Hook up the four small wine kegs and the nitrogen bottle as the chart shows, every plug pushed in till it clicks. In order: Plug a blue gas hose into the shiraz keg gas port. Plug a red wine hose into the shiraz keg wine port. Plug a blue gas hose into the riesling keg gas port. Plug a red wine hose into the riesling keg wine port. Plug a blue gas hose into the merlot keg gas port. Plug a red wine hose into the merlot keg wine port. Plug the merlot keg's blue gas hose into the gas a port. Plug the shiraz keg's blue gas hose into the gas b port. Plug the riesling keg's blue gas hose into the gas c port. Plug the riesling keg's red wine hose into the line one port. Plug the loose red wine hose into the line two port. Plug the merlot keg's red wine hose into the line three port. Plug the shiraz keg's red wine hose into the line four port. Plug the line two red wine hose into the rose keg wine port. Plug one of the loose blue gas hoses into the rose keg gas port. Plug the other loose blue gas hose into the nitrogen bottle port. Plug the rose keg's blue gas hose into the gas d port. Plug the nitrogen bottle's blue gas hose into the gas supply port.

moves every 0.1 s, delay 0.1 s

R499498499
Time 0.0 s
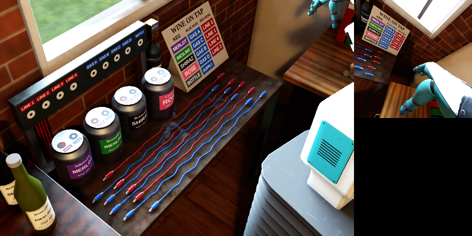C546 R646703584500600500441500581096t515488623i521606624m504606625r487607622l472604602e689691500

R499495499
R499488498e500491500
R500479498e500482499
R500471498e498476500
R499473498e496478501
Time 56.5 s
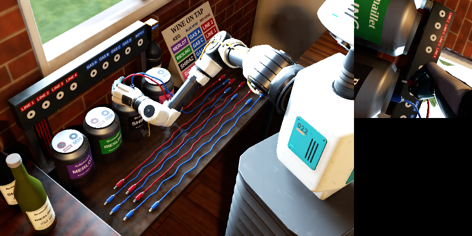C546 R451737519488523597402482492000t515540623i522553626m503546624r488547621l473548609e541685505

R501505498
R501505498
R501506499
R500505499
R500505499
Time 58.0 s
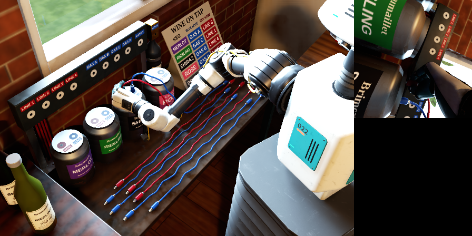C546 R451742519489523597402482493000t515542623i526552626m504546624r488547621l472549609e544693501

R502502499
hold
hold
R501500499i494484493
R500498499t503520491i494488494m501499498r500503500l500502500
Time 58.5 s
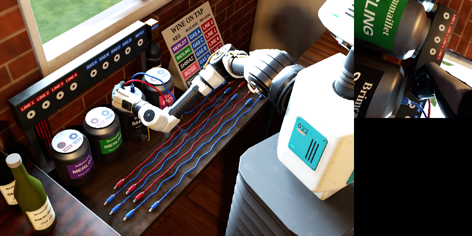C546 R451742519488523597402482493000t515542623i528551626m504546624r488547621l472549609e545694501

R500498498t502505498i494498498m500508501r500508500l501506500
Rt500490501i495511500m499515501r500512500l499516500
R500497495504500498500t501486502i498511500m500511501r500515501l500514500
R500498493508500496500t501485502i499513500m500512501r500512500l501512499
R500499492510500494500t500492501i499506500
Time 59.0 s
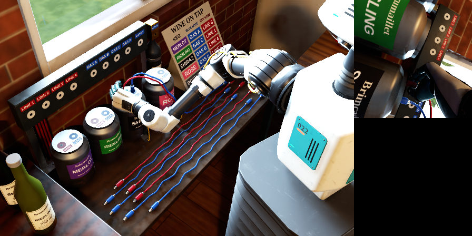C546 R451741518489519598401486492017t515530624i521563625m504561625r488564622l472565609e545696500

R500499492511500494500t500498500l501503500
R501498492511500494500m500501500
R501499493510500494500
hold
R500499497
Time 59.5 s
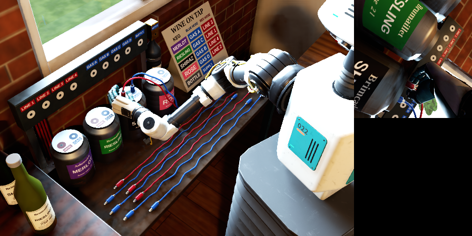C546 R452741515490504599401497491023t515528624i521566625m504566625r488566621l473568609e546702495

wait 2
R500498499
Rt500505500i500496500m500495500r500496500l500495500
hold
Rt500505500i500496500m500495500r500496500l500495500
R500498499501500500500t500499500i500496500m500495500r500496500l500495500
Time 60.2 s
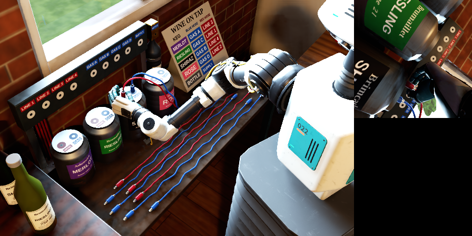C546 R452741515490504599401496491016t515531625i521562625m504561625r488563621l473564609e546702495

Ri500496500m500495500r500496500l500495500
Ri500495500m500495500r500495500l500494500
Ri500495500m500495500r500495500l500494500
Ri501500500m500495500r500495500l500495500
Rt500510498i500496499m500499499r500494500
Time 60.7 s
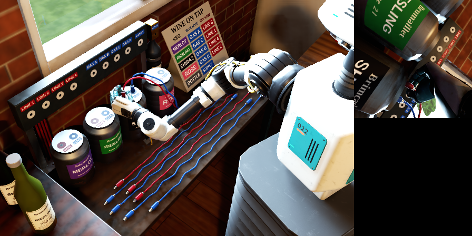C546 R452741515490503599401496490013t515529625i521558626m504555626r488556621l472555610e546702495

Rt502525492i499489496m501496497
Rt504537484i499481492m501492495
R500499498t504537482i499479490m501489494
Rt505538481i498477490m501488494r500498500l500498500
Rt504535484i498479491
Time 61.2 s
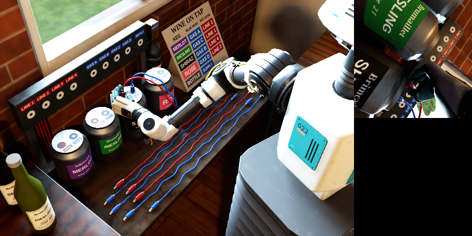C546 R452741515490503599401496491008t515534624i520558626m504555626r487551622l472553609e547703495

Ri501478491r500497500l500498500
Rt505538481i500476490m500486494l500498500
Ri499475489
Rt505539480r500497499
Ri499475489m501485493l501499500
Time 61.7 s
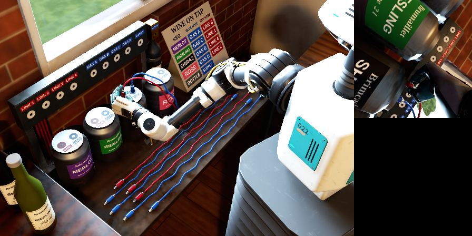C546 R452741515490503599401496490008t515534624i523558626m504555626r487550622l472550610e546703495

R500501499
R500503499499500501500
R500506499499500502500
R500507499499500502500
hold
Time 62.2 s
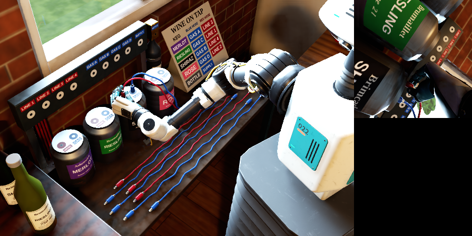C546 R452741515490503599401494490008t515533624i520557626m506555627r486550622l473549610e546704494

hold
R501505499
hold
hold
R501506499499500501500
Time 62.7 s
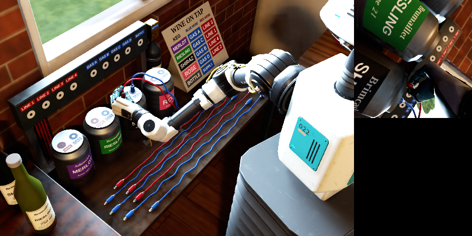C546 R452742515490503599401493490008t515533624i520557626m506556627r486550623l473549610e546704494

R502508499499500502500
R502509499499501502500
R502509500498501501500
hold
R502506499
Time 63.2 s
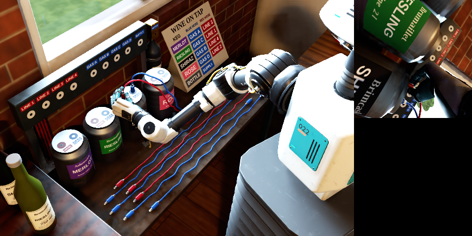C546 R452743515490503599401490491008t514533624i520557626m506556627r486550623l473549610e547706492

R502506499499500500500t506540480i499475489m499484492r502492496
hold
hold
hold
hold
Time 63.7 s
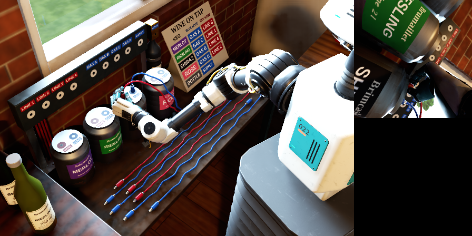C546 R451743515490502599401489490008t514533624i522557627m507556627r486549622l473549610e547706492

hold
hold
R501501499t505539482m498485493
R501497498500500499500t504531487i498484493m497489494r502499498l499504500
R501496496t502511496i499500498m497501497r500509499l499509501
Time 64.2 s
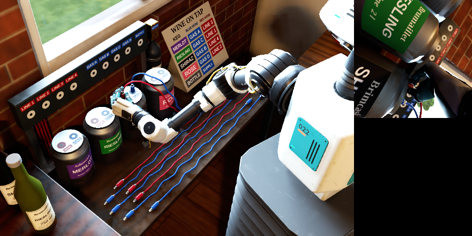C546 R451742515490503599401490490008t514533625i522557627m506555627r487550622l473550609e547705493

R501495493t500496500i500507499m499506498r501514500l499516501
R501493486t500494500i500508499m500508498r501512500l500511500
R502492477500500501500t500494500i499507499m500509499r501510500l501510499
R503491471i499503500m500505500r500504500l501505499
R503489467499501501500t500499500
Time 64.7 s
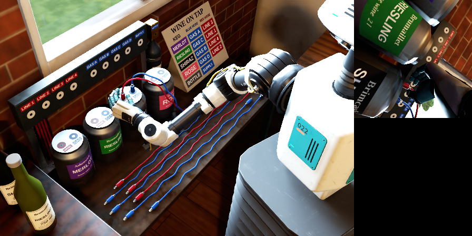C546 R453740506490503599401489490024t515528624i521566625m504566625r488566622l473567609e548708491

R503491467493501503500i500499500
R504495469487502506500t500501500
R505498470483502507500
R505501471482502507500
R504503472481502508500
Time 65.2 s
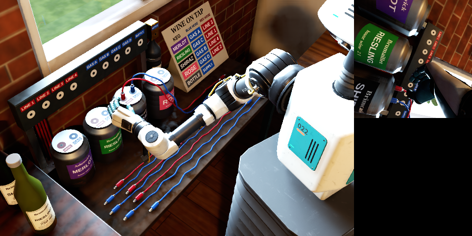C546 R455739492491523597402479496023t515528624i521565625m504566625r487566622l473568609e550714484

R504506473481503507500
R503507475482503506500
R502508475482503506500
R502510476481504506500
R501511475481504506500
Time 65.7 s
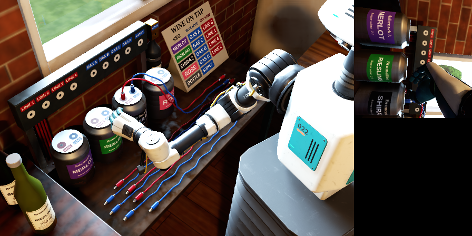C546 R456745479492552585406469510022t515528624i521565625m504566625r487566622l473568609e551719477

R500511475481504505500
R499511476481504505500
R499511476481504504500
R499512475481504504500
R498512474481505503500
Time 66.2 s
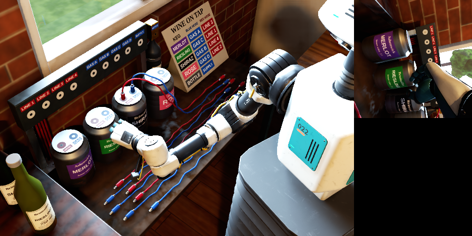C546 R456752467492577564410468528022t515528624i521565625m504566625r487566622l473568609e551724469

R498512474481505503500
R497512474481506503500
R497512474482506502500
R495513473481506502500
R494514472481506501500
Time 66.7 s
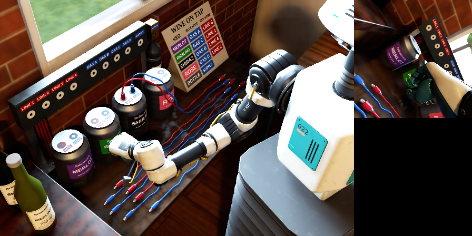C546 R454759453494593537415476546022t515528624i521565625m504566625r487566622l473568609e550727460

R493516474481506501500
R492517476481506501500
R490521481481506500500
R488522485482506499500
R489521492485505499500
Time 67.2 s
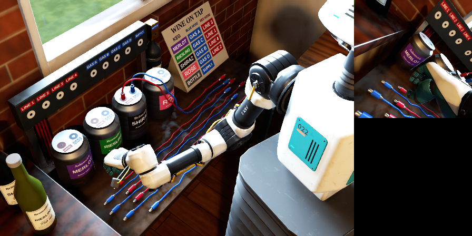C546 R449770441496600505421493560022t515528624i521565625m504566625r487566622l473568609e545728456

R492517497489504500500
R496509500493502500500
hold
hold
hold
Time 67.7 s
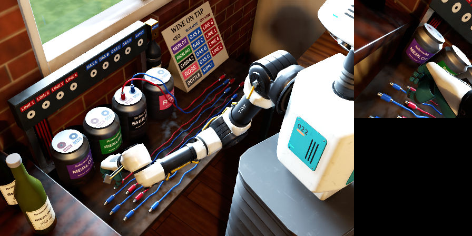C546 R447775440496600494423501563022t515528624i521565625m504566625r487566622l473568609e544727457

hold
hold
hold
R501499499
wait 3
R496514495
R492528491501500500500
R492534490
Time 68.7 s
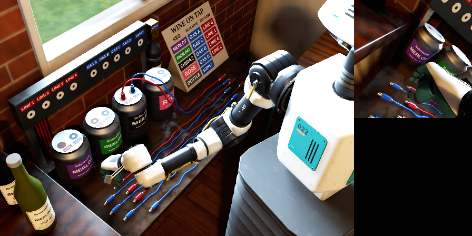C546 R446779439496600494423501563022t515528624i521565625m504566625r487566622l473568609e543728453

R494527492
R497521495
R499517498
R500512500500500501500
R501508500
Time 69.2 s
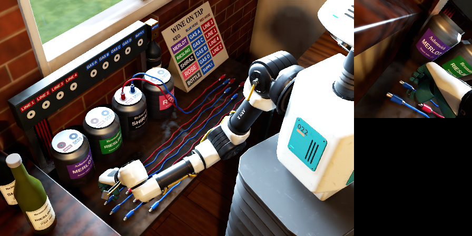C546 R444791437496600495423500563022t515528624i521565625m504566625r487566622l473568609e541729447

R501504500
hold
Rt501506499i500497499m500499500
Rt501512498i500494499m500498500
Rt502515496i499493498m500497499
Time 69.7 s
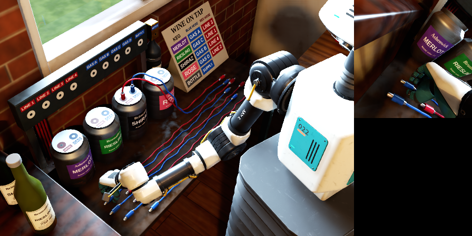C546 R444792437496600495423500563019t515530624i521564625m504566624r487566622l473568609e541729447

Rt501510497
R502500499t501504498i500498499m500499500r500501500
R502499499t500495501i500501500m500502501l500501500
Rt500490502i500504501m500504502r500502500l500502500
Rt500490502i500504501
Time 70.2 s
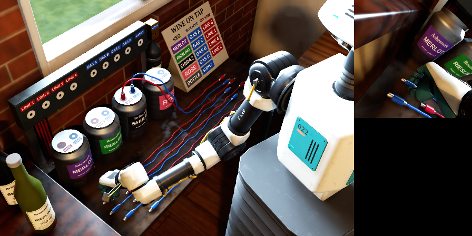C546 R444792437496600495423500563015t515534623i521564625m504564624r487567622l473568609e541729447

Rm500504502
Rt500494501m500504501
Rm500505502
Rt500504500i500495500m500497501r500494500l500495500
R501501499
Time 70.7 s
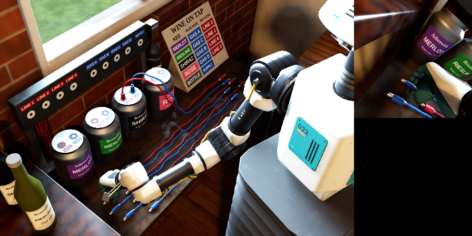C546 R444792437496600495423500563026t515526624i521567626m504566625r487568622l473570609e541729447

R501502499t500505500i500494500m500495500r500494500l500495500
Rt500504500i500494500m500495500r500494500l500495500
Rt499504500i500494500m500495500r500494500l500495500
Rt500504500m500496500r500494500l500494500
Rt500499500i500499499m500495500r500494500l500494500
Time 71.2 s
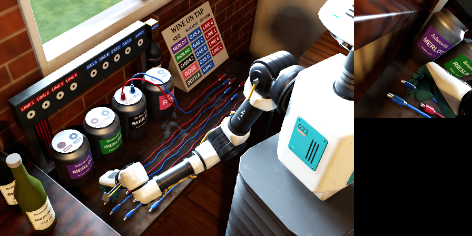C546 R444792437495600495423499563013t515532625i521559626m504560625r487556622l472560609e541729447

Rt500505499i500495499m500499500r500497500l500495500
R502499499t501515496i499489497m500497499r500497499l500496500
R502493499t502526491i499485495m500495498
R502483499t503531487i499482493m500492497r500498499
R500472500t503531487i499481493r500497500l501499500
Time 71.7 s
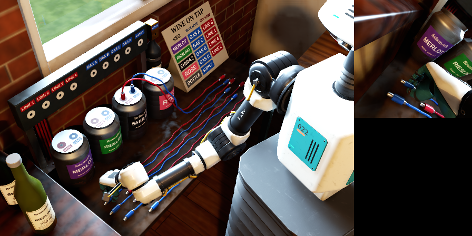C546 R444791437496600495423500563010t515533625i521558626m504558625r487554622l472554609e542729448

R500466499i499481492
R500465499i498480492m501492496l500499500
R501476499t503530487i498479492m501491496r501493497l500498500
R501489499
hold
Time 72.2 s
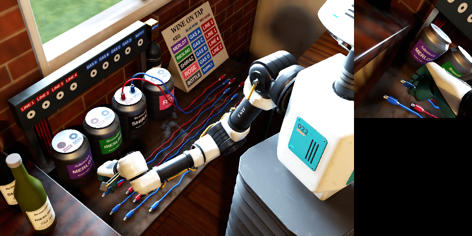C546 R444778437496600495423500563009t515534625i523558627m504557625r487552623l472552610e541728452

hold
hold
hold
R503490499505499500500t503532487
R505480500510498500500
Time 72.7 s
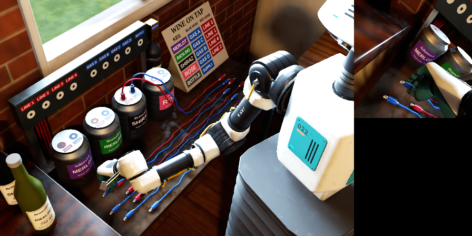C546 R445776437496600499422497563008t516534625i525557627m504557625r487552622l473551610e542728451

R507471502515497501500
R507468507517497500500
R505468514519497500500
R502470519520496499500
R499474523520496498500
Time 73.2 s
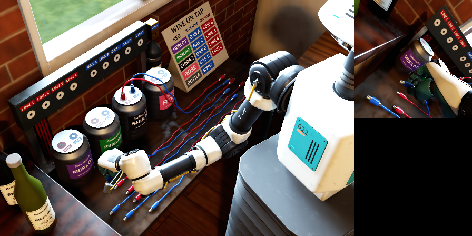C546 R447762443495596526419481555008t516534625i525558627m504557625r487550622l473551609e542729449

R497475526520497498500
R495476527520498497500
R495477526520498497500
R495477524519498496500
R495477524519498495500
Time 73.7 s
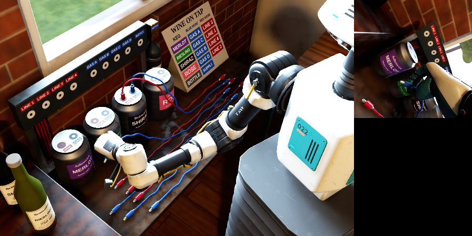C546 R444750457498583556415469543008t516534625i525558627m504557625r487550622l473551610e539727454

R494476524519498494500
R493477524519498494500
R493478525519498493500t503532486i495479492m500490496r501499500l500499500
R493478525519498493500
R493479526519497492500
